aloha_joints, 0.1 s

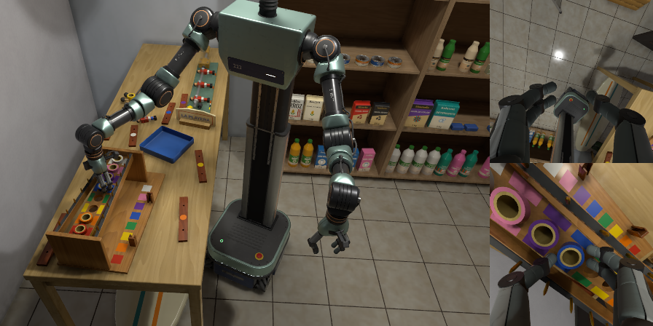R joints 41 18 47 13 -89 -75, 605 -407 182, 0 0 -100, 45 89 0, 44, tips 0 -31 145, 12 30 146, -12 30 146. L joints 42 26 63 19 -106 113, 590 453 291, 0 1 -100, 58 -82 -1, 45, tips 0 31 145, 12 -30 146, -12 -31 147. Torso joints 931. Base. Camera 1341 462 1260, -69 -27 -67, -41 91 5
[0.727, 0.451, 1.097, 0.339, -1.857, 1.977, 0.35, 0.000, 0.031, 0.145, 0.012, -0.030, 0.146, -0.012, -0.031, 0.147, 0.714, 0.308, 0.828, 0.228, -1.560, -1.305, 0.35, 0.000, -0.031, 0.145, 0.012, 0.030, 0.146, -0.012, 0.030, 0.146, 0.931, 0.000, 0.000, 0.000]

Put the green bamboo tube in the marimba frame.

[0.725, 0.451, 1.100, 0.340, -1.858, 1.978, 0.36, 0.000, 0.032, 0.145, 0.012, -0.030, 0.146, -0.012, -0.031, 0.147, 0.700, 0.323, 0.939, 0.243, -1.656, -1.288, 0.35, 0.000, -0.031, 0.145, 0.012, 0.031, 0.146, -0.012, 0.031, 0.147, 0.931, 0.000, 0.000, 0.000]
